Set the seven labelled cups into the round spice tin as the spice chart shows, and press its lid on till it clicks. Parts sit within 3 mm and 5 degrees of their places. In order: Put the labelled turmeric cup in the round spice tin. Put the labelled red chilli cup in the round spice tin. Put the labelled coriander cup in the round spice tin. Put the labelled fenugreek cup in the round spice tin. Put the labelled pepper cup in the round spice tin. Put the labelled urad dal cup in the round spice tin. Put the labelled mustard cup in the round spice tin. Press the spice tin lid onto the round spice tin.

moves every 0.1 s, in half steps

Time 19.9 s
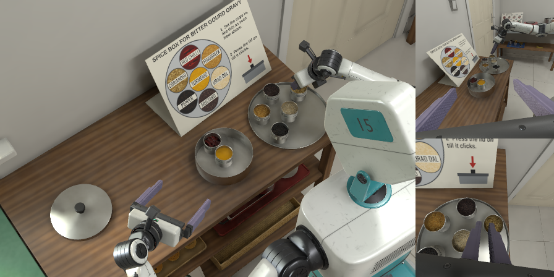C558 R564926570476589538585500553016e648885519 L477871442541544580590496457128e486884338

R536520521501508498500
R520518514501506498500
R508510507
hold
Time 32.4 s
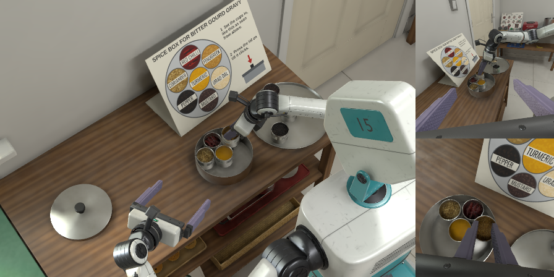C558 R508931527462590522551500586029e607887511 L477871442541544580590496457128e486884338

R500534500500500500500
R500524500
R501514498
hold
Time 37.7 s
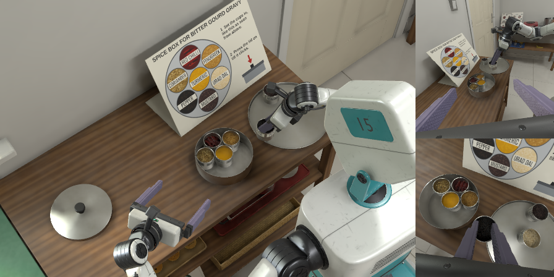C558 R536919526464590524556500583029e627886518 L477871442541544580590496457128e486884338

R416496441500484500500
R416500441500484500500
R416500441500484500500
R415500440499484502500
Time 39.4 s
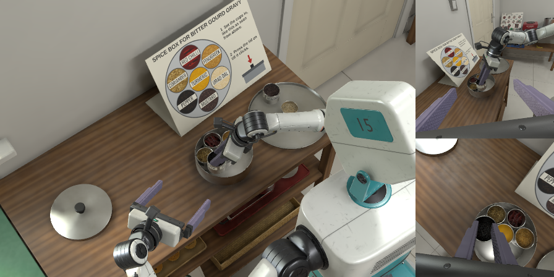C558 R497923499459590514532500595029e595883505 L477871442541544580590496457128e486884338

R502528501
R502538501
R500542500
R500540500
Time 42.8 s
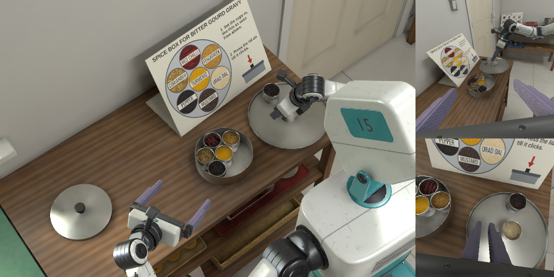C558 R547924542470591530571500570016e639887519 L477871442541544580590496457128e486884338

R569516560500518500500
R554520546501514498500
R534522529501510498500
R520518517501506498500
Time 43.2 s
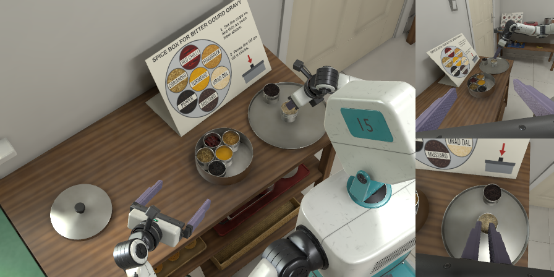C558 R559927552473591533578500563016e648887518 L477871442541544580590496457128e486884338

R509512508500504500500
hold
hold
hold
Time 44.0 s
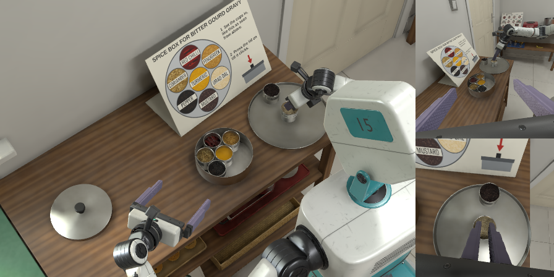C558 R558934556475591533579500561016e647888518 L477871442541544580590496457128e486884338

R497524505
R499516502502500501515
hold
hold
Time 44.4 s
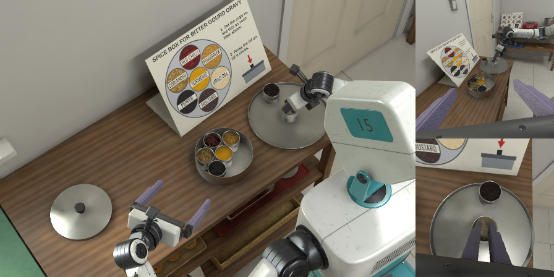C558 R558937556474590534579499561016e647890517 L477871442541544580590496457128e486884338

R500500500
hold
hold
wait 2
R500488500500498500500
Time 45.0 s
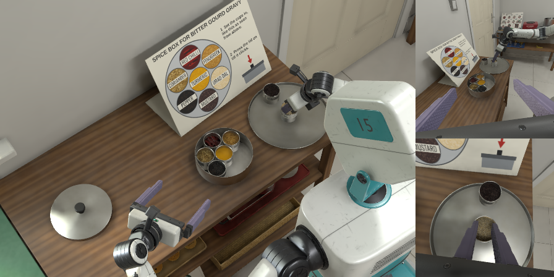C558 R558937556474591534579500561030e647890517 L477871442541544580590496457128e486884338

R499474497500496500500
R492454493500492500500
R485440486500488500500
R466428468500484500500
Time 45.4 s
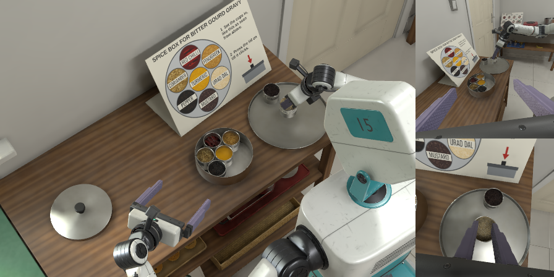C558 R555927554472590532574500567030e646886519 L477871442541544580590496457128e486884338

R451428450500482500500
R435450433500482500500
R427478424500482500500
R422494419500482500500
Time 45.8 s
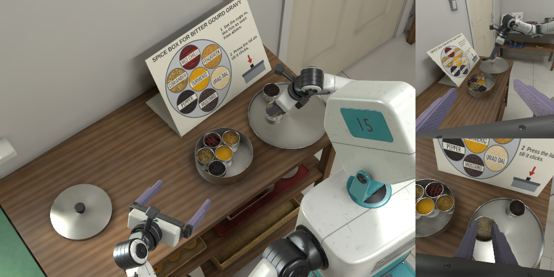C558 R541918539468590528564499577030e635883520 L477871442541544580590496457128e486884338

R422498419498480499500
R421500418500480500500
R423502422499480502500e431508480
R436508432499484502500
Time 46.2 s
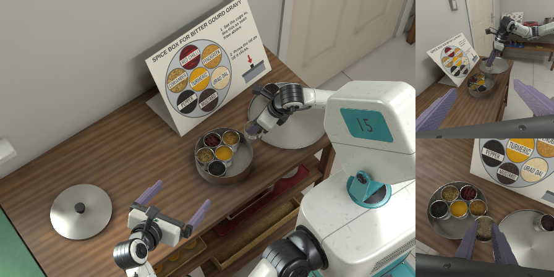C558 R524918522464591522553500585030e619884517 L477871442541544580590496457128e486884338

R448512446499486502500
R466514463500490500500
R480514479500494500500
R492510490
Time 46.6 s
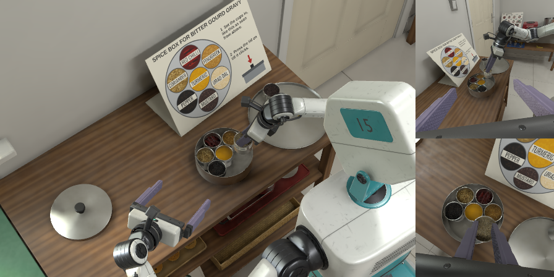C558 R517921515463591520547500588030e612885514 L477871442541544580590496457128e485884338

hold
hold
hold
R502506501
R502514501
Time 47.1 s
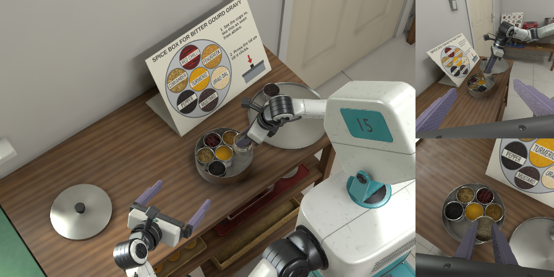C558 R518922515463591520547500588030e612886514 L477871442541544580590496457128e485884338

R502522501
R500528500
R500536500
R500542500
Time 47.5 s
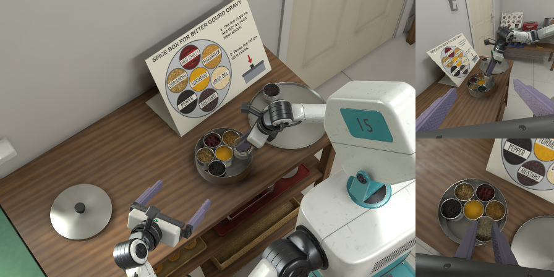C558 R518929515463591520547500588030e613888513 L477871442541544580590496457128e485884338

R502540501
R500534500
R500524500
R500514500
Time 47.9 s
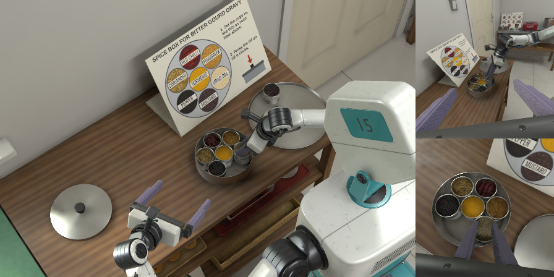C558 R518936515463591520547500588030e615891512 L477871442541544580590496457128e485884338

R500506500
R500502500
hold
R500500500499500502496
hold
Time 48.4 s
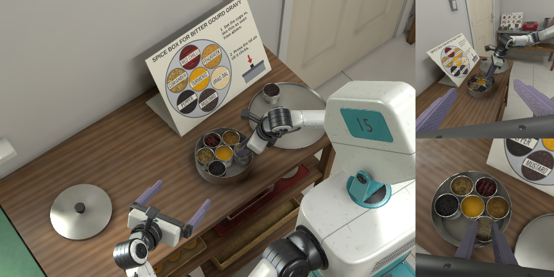C558 R517937515463591520547500588030e615892512 L477871442541544580590496457128e485884338

hold
hold
hold
hold
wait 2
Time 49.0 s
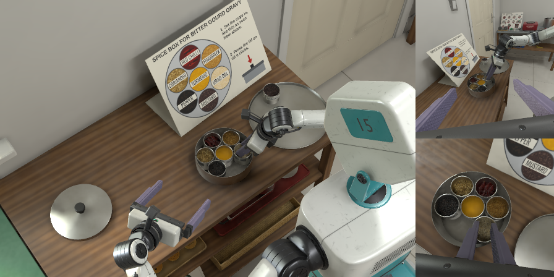C558 R518937515462591520547501588026e616892512 L477871442541544580590496457128e485884338

R500486500501500498490
R501472503
R508458514500506500500
R517452534500512500500
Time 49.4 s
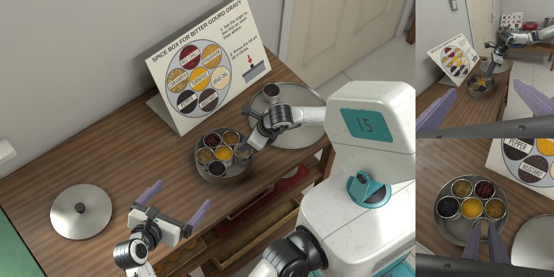C558 R518931516463591521549500587016e615890513 L477871442541544580590496457128e485884338

R531456562502516501500
R542468586502518501500
R551484598500520500500
R551494602500520500500
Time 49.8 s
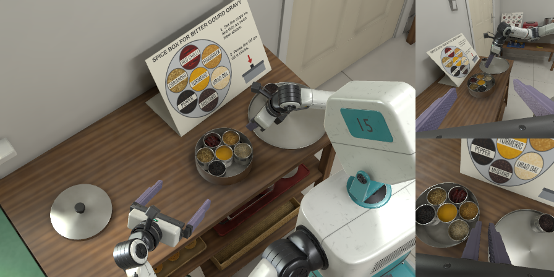C558 R527924533466590526560500580016e622885517 L477871442541544580590496457128e485884338

R551500602500522500500
R551502602502522501500
R553504603502520501500
R550508600502520501500
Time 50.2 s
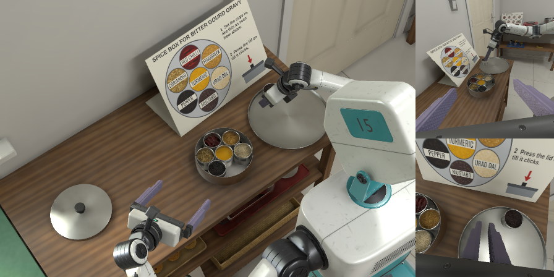C558 R538924555470590531572500570016e630883520 L477871442541544580590496457128e485884338

R543512584502518501500e518500501
R533516566502514501500
R523518544502510501500
R514516527
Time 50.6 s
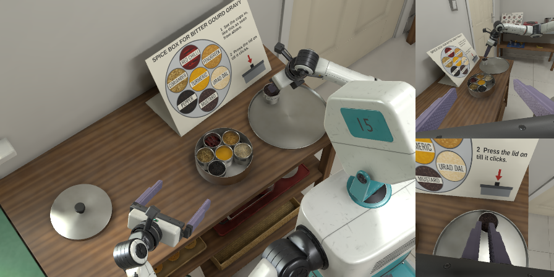C558 R546928570473590534579500562016e633883520 L477871442541544580590496457128e486884338

R507510511501504498500
hold
R498500499500500500500
hold
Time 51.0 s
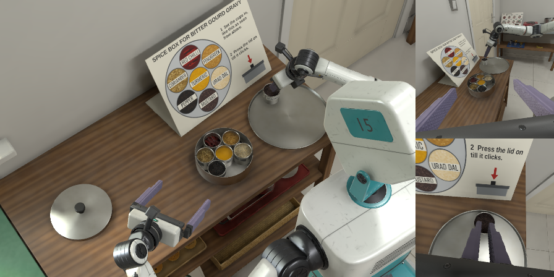C558 R546929572474590535580500560016e633883520 L477871442541544580590496457128e486884338

hold
R493514508
R488526516
R488534516
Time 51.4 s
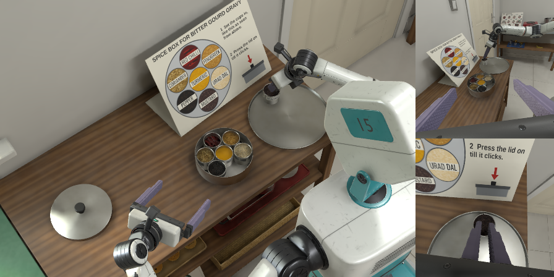C558 R545932573474590535580500560016e631883520 L477871442541544580590496457128e486884338

R491532511
R497526505
R499516502502500501515
hold
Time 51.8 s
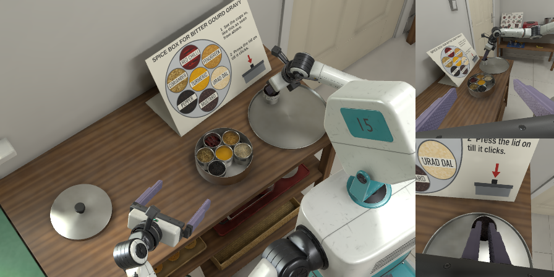C558 R544937575473590535580500561016e630885519 L477871442541544580590496457128e486884338

hold
hold
R500500500
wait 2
R498488499500498500500
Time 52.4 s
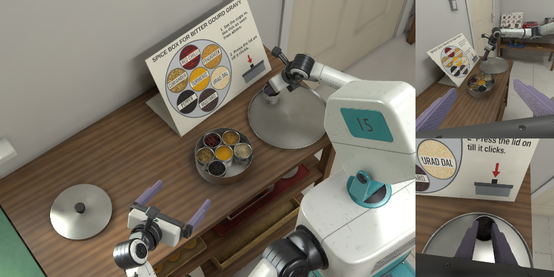C558 R544937575473590535580500561029e630885519 L477871442541544580590496457128e486884338

R498474496500496500500
R495454492500492500500
R492440482500488500500
R481430461500486500500
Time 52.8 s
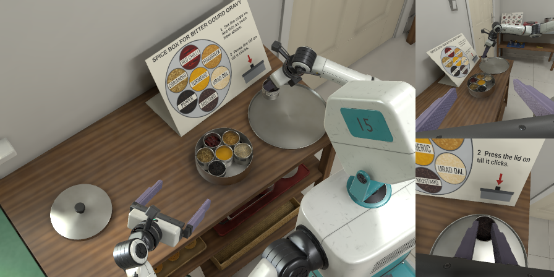C558 R543927572471590534575500566029e630882521 L477871442541544580590496457128e486884338

R472432437500484500500
R463452418498482499500
R460476407498482499500
R457492400500482500500
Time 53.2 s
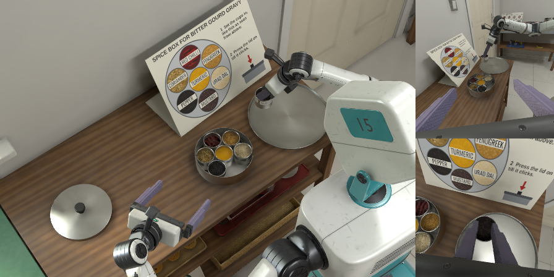C558 R535918554467590529566500575029e628880521 L477871442541544580590496457128e486884338

R456498397500482500500
R456502397498480499500
R454502396498480499500
R456500397500482500500e460516481
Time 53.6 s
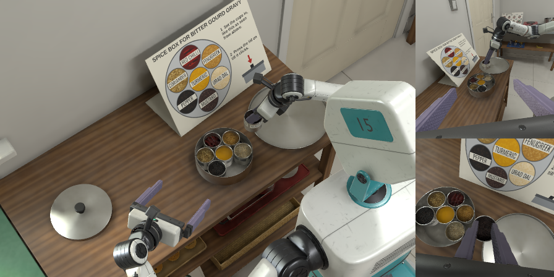C558 R526918534464590525556499583029e621882519 L477871442541544580590496457128e486884338

R458500398499482502500
R458502398499482502500
R459504401500482500500
R462506415500484500500
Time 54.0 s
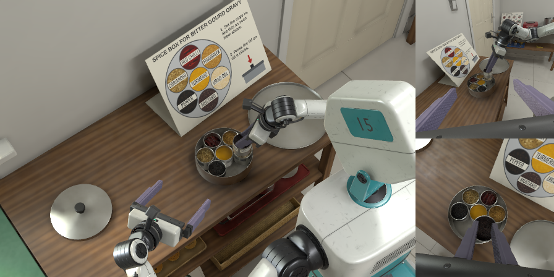C558 R516919509460590520543499590029e612885514 L477871442541544580590496457128e486884338

R470510433498488499500
R483516455498490499500
R490516473
hold
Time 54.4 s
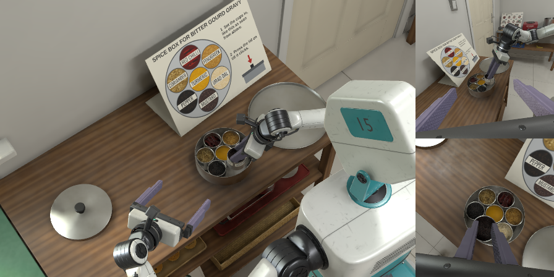C558 R512922501460590517538500593029e607886511 L477871442541544580590496457128e486884338

R498502499499498502500
hold
R500500500500500500500
hold
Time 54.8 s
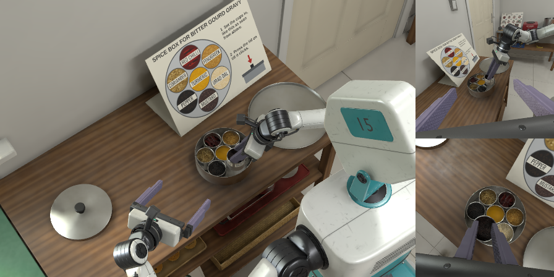C558 R512922501459590516537500593029e607887511 L477871442541544580590496457128e486884338

R500504500
R502510501
R502520501
R500528500
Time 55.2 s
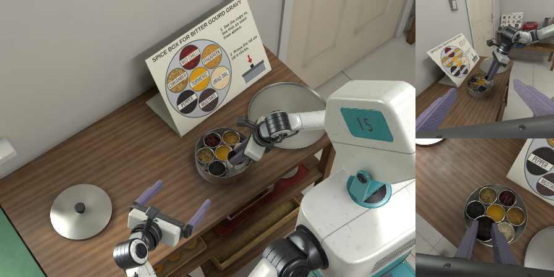C558 R512925501459590517537500593029e608888511 L477871442541544580590496457128e486884338

R500538500
R500542500
R500540500
R500536500
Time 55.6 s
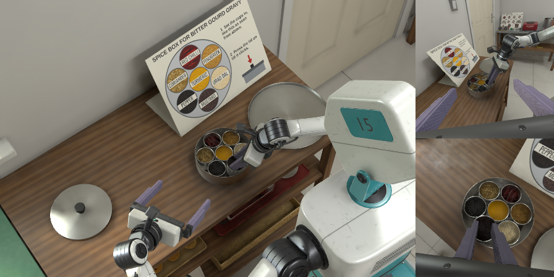C558 R512934501459590516537500593029e610891509 L477871442541544580590496457128e486884338

R500526500
R500514500
R501506498
hold
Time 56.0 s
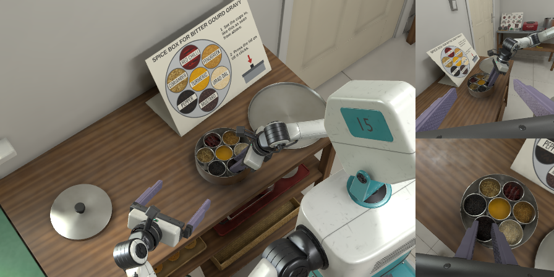C558 R512937501459590516537500593029e611893509 L477871442541544580590496457128e486884338

hold
R500498500500500500495
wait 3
R500500500
hold
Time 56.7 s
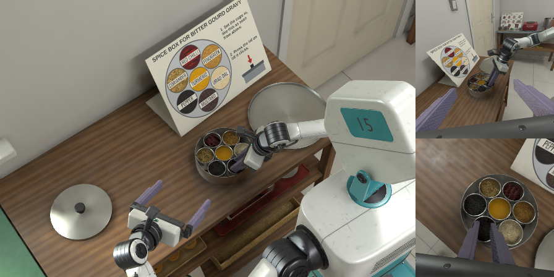C558 R512937501459590516537500593024e611893509 L477871442541544580590496457128e486884338

hold
hold
R500490500500500500492 L495506504501504505460
R500478500 L490514508505510512460
R501460498 L483522513507518520460
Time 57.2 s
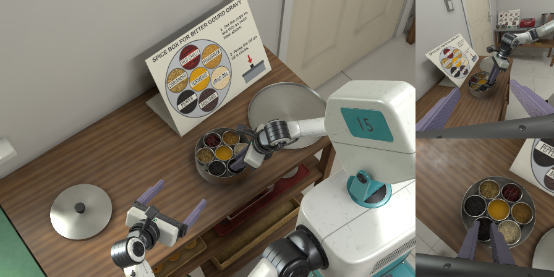C558 R512933501459590516537500593020e610892509 L476873443542545579588502452102e485884339

R506446497 L476530516510526529460
R518432492 L471540522515536537460
R537428485 L466546526518542543500
R559448475500502500500e521498512 L461548526521544547500
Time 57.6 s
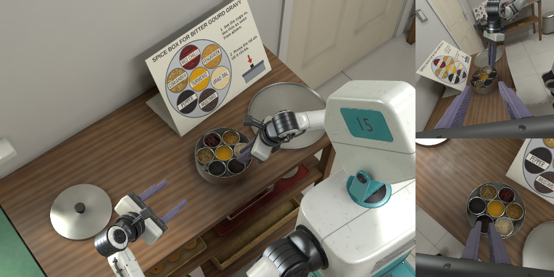C558 R518919498458589517537500593016e610887512 L469882448550549571566532432052e478878343

R576474470500504500500e536500517 L463546523524544547500
R574494469e542492520 L467544520523542544500
R561502476499502497500e536494514 L470540519524540542500
R541506482e522502506 L469538517522538541500e479504543
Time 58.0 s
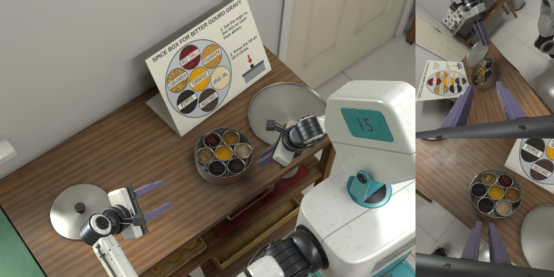C558 R532917492459589518539500592016e619887516 L462891452555554563527560425051e471869350

R525506489e512504503 L470538515523538539500
R516504493498502499500 L468540518524544542500
L465544519527550549500
L463544520529554552500
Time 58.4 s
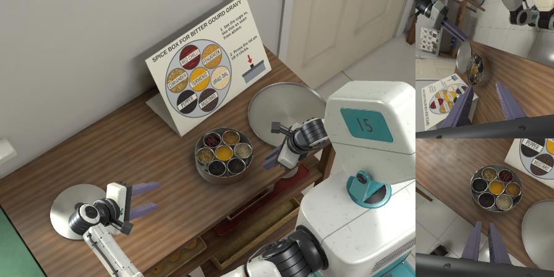C558 R535918491459590518540500592016e621887516 L455900456557561555479575438051e467877364

L461546519531556553500
L459544518531556553500
L458542517529556552500
L456540516527558553500
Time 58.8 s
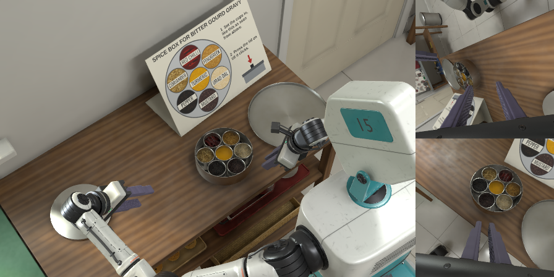C558 R535918491460590518540500592016e620887516 L446909460553571546431568475051e465879379

L454540515524558554500
L452540514523558555500
L449538512521560554500
L446538510518560555500
